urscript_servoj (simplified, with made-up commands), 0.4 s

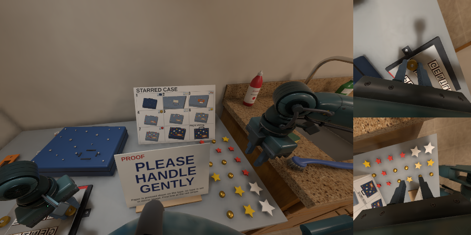R joints 93 80 -86 137 -85 94 -33, 303 -291 194, 0 0 -100, -100 1 0, 35. L joints 56 81 -80 133 70 -77 98, 294 307 54, 0 -1 -100, -69 72 0, 26. Torso joints 397. Base. Camera 114 -14 537, 77 -12 -62, -16 -99 0
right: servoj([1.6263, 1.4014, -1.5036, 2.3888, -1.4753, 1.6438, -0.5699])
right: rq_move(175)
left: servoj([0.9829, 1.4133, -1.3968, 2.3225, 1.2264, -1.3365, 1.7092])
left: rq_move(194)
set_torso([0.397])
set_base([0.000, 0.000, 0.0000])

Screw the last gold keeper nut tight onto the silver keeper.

left: servoj([0.9763, 1.4092, -1.3891, 2.3219, 1.2246, -1.3435, 0.8231])
left: rq_move(223)
set_base([0.000, 0.000, 0.0001])
